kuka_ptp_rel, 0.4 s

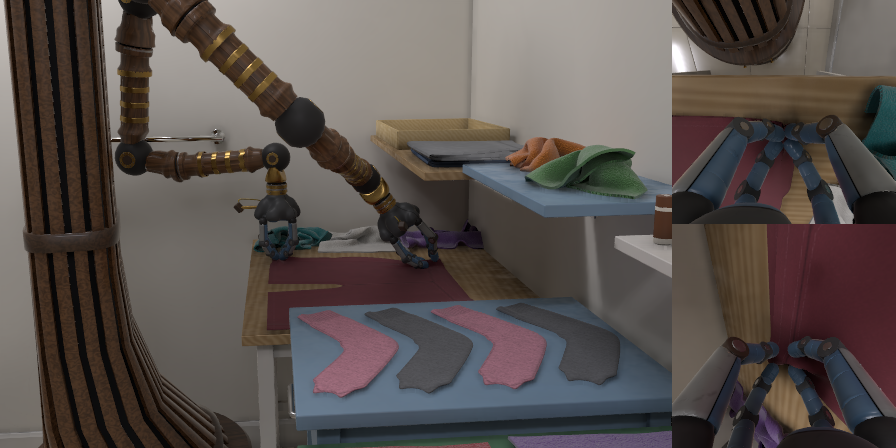R joints 22 46 -97 67 10 -59 -51, 795 -52 766, 59 -10 -80, -44 79 -42, 28, tips 0 -24 179, 23 -1 178, -2 23 178, -24 0 179. L joints -43 -15 20 110 5 -95 -31, 419 137 758, 0 0 -100, -58 82 0, 9, tips 0 14 174, 11 -1 171, 1 -14 173, -12 1 172. Torso joints 506. Camera 45 -1943 1282, 25 95 -20, 97 -26 -1

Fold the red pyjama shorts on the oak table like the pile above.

R: PTP_REL {A1 0.11, A2 -0.10, A3 -0.07, A4 -0.02, A5 -0.11, A6 0.08, A7 0.02}
R: GRIP(26.4)
R: SET_thumb({thumb_x 0.0, thumb_y 1.8, thumb_z 0.8})
R: SET_index({index_x -2.7, index_y 0.3, index_z 0.8})
R: SET_middle({middle_x 1.3, middle_y -0.9, middle_z 0.4})
R: SET_ring({ring_x 2.5, ring_y 0.0, ring_z 0.9})
L: PTP_REL {A1 0.01, A2 0.11, A3 0.03, A4 -0.07, A5 -0.03, A6 -0.04, A7 -0.04}
L: GRIP(0.0)
L: SET_index({index_x -1.7, index_y 0.3, index_z -0.8})
